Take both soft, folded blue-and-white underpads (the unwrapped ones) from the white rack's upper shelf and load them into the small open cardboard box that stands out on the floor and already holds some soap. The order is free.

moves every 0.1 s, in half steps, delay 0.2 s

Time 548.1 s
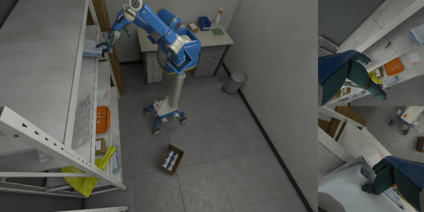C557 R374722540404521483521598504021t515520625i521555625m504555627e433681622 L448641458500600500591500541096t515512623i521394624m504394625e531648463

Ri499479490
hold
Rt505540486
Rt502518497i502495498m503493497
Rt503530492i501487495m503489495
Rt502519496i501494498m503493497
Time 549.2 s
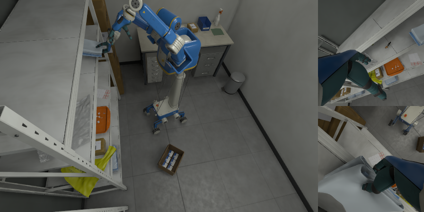C557 R374722540404521483521598504018t515523625i520556625m507555627e433681622 L448641458500600500591500541096t515512623i521394624m504394625e531648463

hold
hold
Rt504541484
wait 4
Rt501519496i501494497m496494496
Rt503531491i500486494m496490494
Rt504542484i499478490m497485492
Rt505542484
hold
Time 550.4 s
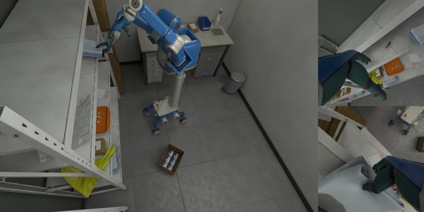C557 R374722540404521483521598504018t514524625i521557626m504557627e433681622 L448641458500600500591500541096t515512623i521394624m504394625e531648463

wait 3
Rt505542484
hold
hold
Rt502513498i500497499m502494498
Rt503526494i499489496m502490496
Rt504538487i499481491m502486493
Rt505544483i498476489m502483491
hold
Ri492480490
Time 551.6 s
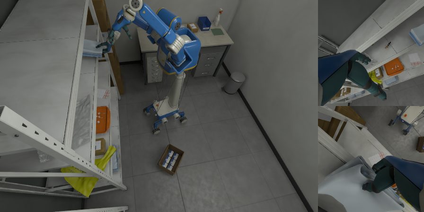C557 R374722540404521483521598504018t515523626i527554625m504557628e433681622 L448641458500600500591500541096t515512623i521394624m504394625e531648463

hold
Ri496478490
hold
R505494502
R508484502
R513472502
R518460504
